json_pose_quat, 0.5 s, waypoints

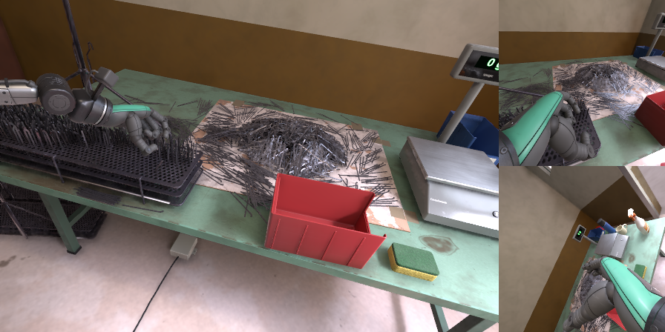R 400 -315 584, 80 59 -6, 55 -78 -31, 96, tips 15 -12 123, 21 106 124, 4 106 125, -13 107 122, -28 104 102. L 586 155 178, 4 -62 -79, -100 -3 -3, 24, tips 17 -20 106, 16 -75 108, 7 -44 74, -10 -40 66, -21 -39 60. Camera 120 -131 537, 79 13 -60, 24 -96 11
{"right": {"position": [0.400, -0.315, 0.584], "rotation": [0.314, -0.720, -0.113, -0.609], "gripper": 0.096, "thumb": [0.015, -0.012, 0.123], "index": [0.021, 0.106, 0.124], "middle": [0.004, 0.106, 0.125], "ring": [-0.013, 0.107, 0.122], "little": [-0.028, 0.104, 0.102]}, "left": {"position": [0.586, 0.155, 0.178], "rotation": [0.218, 0.674, -0.663, 0.243], "gripper": 0.024, "thumb": [0.017, -0.020, 0.106], "index": [0.016, -0.075, 0.108], "middle": [0.007, -0.044, 0.074], "ring": [-0.010, -0.040, 0.066], "little": [-0.021, -0.039, 0.060]}}

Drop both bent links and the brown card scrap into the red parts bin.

{"right": {"position": [0.401, -0.315, 0.584]}, "left": {"position": [0.586, 0.210, 0.152], "rotation": [0.219, 0.674, -0.663, 0.242], "thumb": [0.016, -0.020, 0.106], "index": [0.016, -0.074, 0.108], "ring": [-0.010, -0.041, 0.066]}}
